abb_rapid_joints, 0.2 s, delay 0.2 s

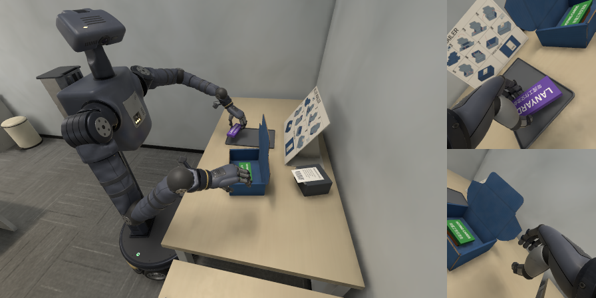R joints 10 13 19 125 45 -79 -24, 523 -266 194, 43 19 -88, 80 37 47, 42, tips 14 18 124, 21 75 125, 4 75 125, -13 75 122, -27 77 109. L joints 52 67 -69 100 69 -41 6, 539 311 63, 0 0 -100, -88 48 0, 47, tips 16 -15 124, 21 -77 125, 4 -76 125, -13 -76 122, -27 -73 109. Torso joints 662. Base. Camera 513 -735 721, -5 79 -62, 100 2 -6
T_ROB_R: MoveAbsJ [10.0,12.9,19.0,124.8,45.4,-79.4,-23.9], vmax, fine, tool0;
T_ROB_R: g_MoveTo 41.9;
T_ROB_R: Set_thumb [14.4,18.1,123.9];
T_ROB_R: Set_index [21.1,75.0,124.9];
T_ROB_R: Set_middle [3.9,75.1,125.2];
T_ROB_R: Set_ring [-12.8,75.4,121.7];
T_ROB_R: Set_little [-27.4,77.4,108.8];
T_ROB_L: MoveAbsJ [51.5,66.8,-69.0,100.4,69.1,-41.3,6.3], vmax, fine, tool0;
T_ROB_L: g_MoveTo 47.1;
T_ROB_L: Set_thumb [15.9,-14.5,124.5];
T_ROB_L: Set_index [20.7,-76.7,125.2];
T_ROB_L: Set_middle [4.0,-76.5,125.3];
T_ROB_L: Set_ring [-12.9,-76.2,121.9];
T_ROB_L: Set_little [-27.1,-73.2,109.3];
Set_torso [662.2];
Set_base [0.0,0.0,0.0];

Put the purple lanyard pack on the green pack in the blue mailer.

T_ROB_R: g_MoveTo 41.4;
T_ROB_R: Set_thumb [14.6,17.9,123.9];
T_ROB_R: Set_index [20.4,75.6,125.0];
T_ROB_R: Set_middle [3.9,75.3,125.3];
T_ROB_L: MoveAbsJ [51.7,66.9,-68.9,100.6,69.4,-41.6,6.2], vmax, fine, tool0;
T_ROB_L: g_MoveTo 32.1;
T_ROB_L: Set_thumb [15.7,-27.2,122.3];
T_ROB_L: Set_index [20.3,-70.0,124.4];
T_ROB_L: Set_middle [4.2,-71.9,124.4];
T_ROB_L: Set_ring [-12.7,-75.3,121.8];
T_ROB_L: Set_little [-27.0,-73.7,109.3];
Set_base [0.1,0.0,0.0];
